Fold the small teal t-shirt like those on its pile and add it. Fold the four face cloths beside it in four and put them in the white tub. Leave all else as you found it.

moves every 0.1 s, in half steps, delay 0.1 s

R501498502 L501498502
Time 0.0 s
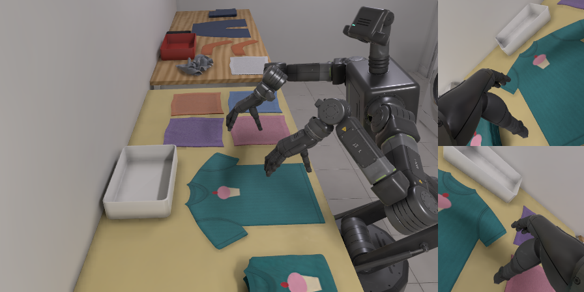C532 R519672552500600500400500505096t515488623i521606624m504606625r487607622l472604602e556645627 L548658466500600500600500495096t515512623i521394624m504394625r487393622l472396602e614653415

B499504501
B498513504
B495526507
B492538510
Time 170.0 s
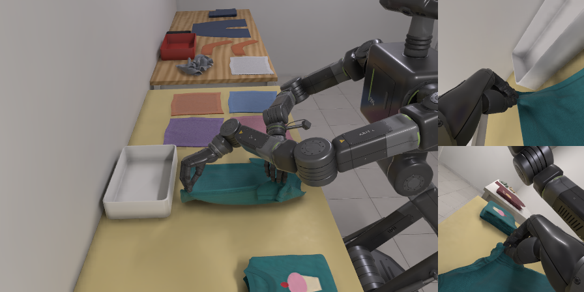C532 R545675477498588452496452412000t515540624i522550626m504549625r487547622l472549609e574653594 L472680473479589460597525506000t515453624i523445627m504456624r487453622l472451609e558630435

R501504538477500501500 L501502528484496506500
R501508538477500501500 L500506531485496507500
R501512538480500501500 L502508530485496507500
R502514533483500501500 L501512528485496507500
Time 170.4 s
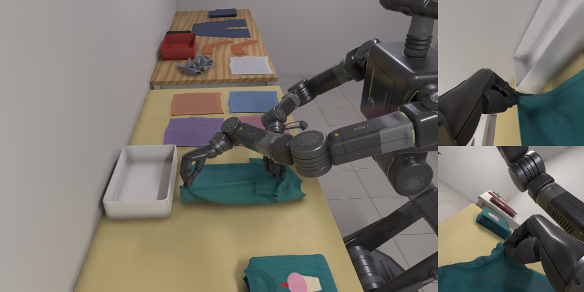C532 R545676485497578438496438422000t515540624i522550626m504549625r487547622l472549609e583658601 L471680479476582448595531504000t515453624i523445627m504456624r487453622l472451609e557631445

R502514530483500501500 L501514526487496506500
R502520524484498500500e541528502 L503518521488496505500
R501526523487500500500 L503520519491496505500
R501530517489500502500 L501522517491496505500
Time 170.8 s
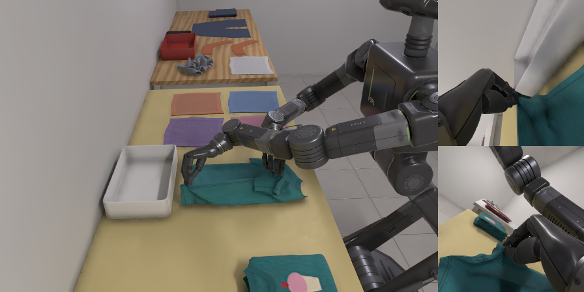C532 R545679491496570429497429430000t515540624i522550626m504549625r487547622l472549609e593665602 L471683484474576440594535503000t515453624i523445627m504456624r487453622l472451609e559633457

R503534516490500501500 L502526514493498504500
R502536511490500501500 L502526509491498502500
R501534507493500501500 L501524504493498501500
R501532502494500500500 L501522502496498501500
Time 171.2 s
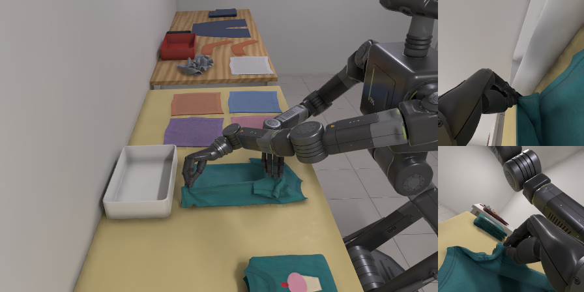C532 R545686495496565424497424435000t515540624i522550626m504549625r487547622l472549609e600670600 L471688487474571435593537503000t515453624i523445627m504455624r487453622l472451609e562636467

R503526500496500501500 L501520502496498501500
R502522499 L502516499
R502516499 L503510500
R502508499500500500500
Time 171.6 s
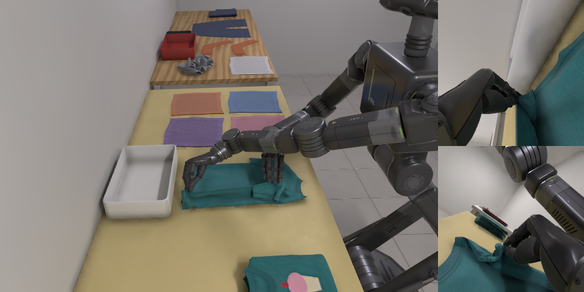C532 R545691495496562422497421438000t515540624i522550625m504549625r487547622l472549609e603674597 L471692488475569432593537503000t515453624i523445627m504455624r487453622l472451609e566638478

L503500497
hold
hold
hold
